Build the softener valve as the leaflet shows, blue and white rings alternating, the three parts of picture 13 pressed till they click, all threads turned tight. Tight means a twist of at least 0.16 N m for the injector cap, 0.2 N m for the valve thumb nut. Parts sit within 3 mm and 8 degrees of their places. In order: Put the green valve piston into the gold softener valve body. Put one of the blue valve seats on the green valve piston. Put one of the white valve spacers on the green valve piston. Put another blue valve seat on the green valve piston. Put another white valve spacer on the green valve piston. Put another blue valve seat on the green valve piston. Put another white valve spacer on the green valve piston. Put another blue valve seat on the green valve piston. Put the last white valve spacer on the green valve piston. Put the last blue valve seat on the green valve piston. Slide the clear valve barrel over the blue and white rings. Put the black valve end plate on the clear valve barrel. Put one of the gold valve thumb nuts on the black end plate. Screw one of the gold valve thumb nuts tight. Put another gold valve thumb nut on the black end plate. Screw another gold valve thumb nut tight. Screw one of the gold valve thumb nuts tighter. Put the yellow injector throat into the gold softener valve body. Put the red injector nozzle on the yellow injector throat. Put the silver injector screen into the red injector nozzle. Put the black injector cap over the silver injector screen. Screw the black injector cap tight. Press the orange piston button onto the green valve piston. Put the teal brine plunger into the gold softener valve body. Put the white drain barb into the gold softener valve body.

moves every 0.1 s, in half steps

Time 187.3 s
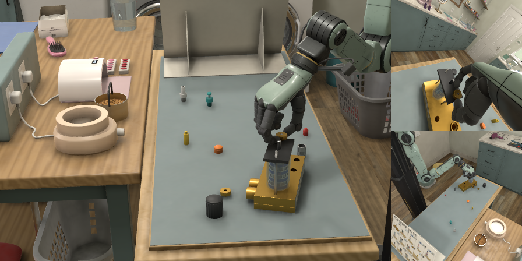C526 R541663576497600499412497453013t512533629i534576631m508554590r486550579e613643657

Rt495504500i505495500
Rt501507499i499493499
Rt505509498i495491497
Rt506508498i495492497
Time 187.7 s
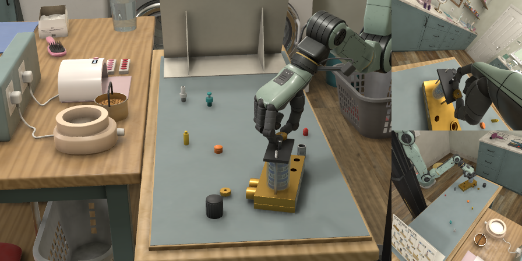C526 R541663576497600500412498453004t510538629i535569630m508554590r487550579e613643657

Rt506506499
R500500498i496496498
Rt507505498
Rt508505497i495496497
